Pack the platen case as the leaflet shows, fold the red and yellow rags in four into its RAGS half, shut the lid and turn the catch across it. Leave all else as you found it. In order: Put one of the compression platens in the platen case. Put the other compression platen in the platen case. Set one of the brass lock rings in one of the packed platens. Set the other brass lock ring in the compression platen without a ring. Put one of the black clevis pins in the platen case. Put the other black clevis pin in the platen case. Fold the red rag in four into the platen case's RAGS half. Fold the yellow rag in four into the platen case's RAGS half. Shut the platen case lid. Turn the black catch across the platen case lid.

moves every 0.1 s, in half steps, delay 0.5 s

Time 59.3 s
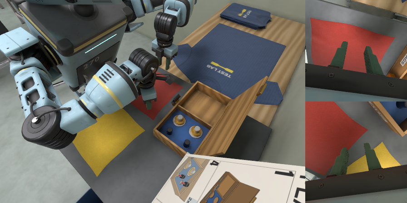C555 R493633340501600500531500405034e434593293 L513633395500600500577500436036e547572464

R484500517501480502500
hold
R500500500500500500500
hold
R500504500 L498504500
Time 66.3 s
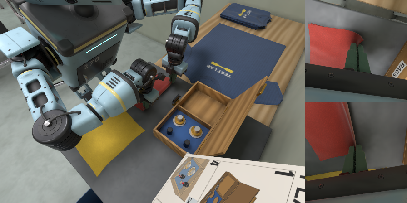C555 R493648345499600500577501436002e436600294 L526649384500600501577501436002e549582457

R500500500
hold
hold
R499472498 L498472500
R493444494e495464495 L496444499500502500504
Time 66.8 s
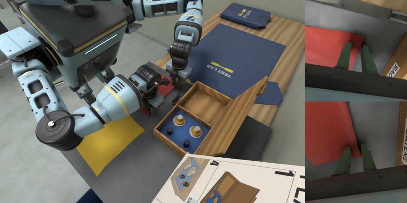C555 R496651342500600500576500435022e436601294 L529652381500600500576500435022e549584455

R470442480 L482440496500512500500
R442456466500500500503 L471452493500524500510
R425472453 L471468493500540500500
R420484448 L473482492500552500510
R416490447 L471488493500556500500e496492481
R416490447500500500504 L465488492500558500509e495486478
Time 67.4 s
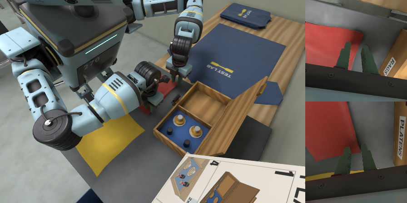C555 R496645341500600500576500435022e436598294 L529646381500600500576500435026e549581456

R416490447 L462486489500558500500e495490476
R416492447500500502500 L460486488500558500510
R416490447 L461484491500558500500
R416490447500500502504e391494492 L461484491500556500510
R416492447e387492500 L461486491500556500500
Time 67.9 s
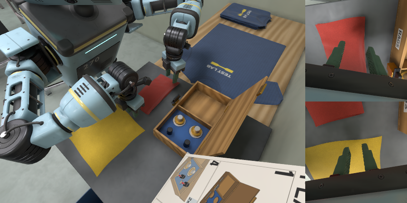C555 R476638329501600500576500435025e416595283 L521638379500600500545500411046e548577452

R417492445e389492510 L459486490500558500509
R418490447 L462486489500558500500
R420490448498500500503 L464486489500554500506
R430494457 L467492492502546500500
R448494467 L475490494500536500500
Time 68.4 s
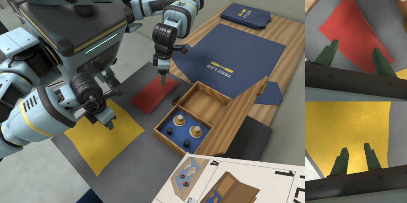C555 R453635315501600500576500435033e387594278 L510634376500600499491499400075e546576445

R474496481500500502500 L488496497500520500500
L498498500
R500500500
hold
L500504498
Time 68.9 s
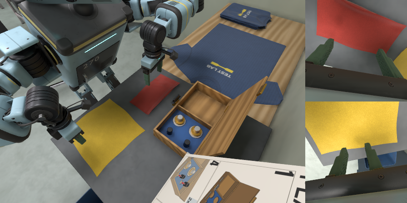C555 R431633301501600500576499436036e357593283 L500630374500600500443500418090e545574437

L510528494
L517556488
L522578487502500500500
L520586486502502500500
L513580491
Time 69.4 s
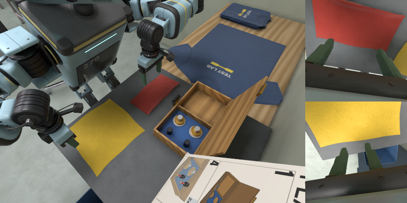C555 R428632299500600500576499436036e353593285 L498629373500600500436500423090e544574436

L505566497
L502540500
L500518500
L500512502
hold
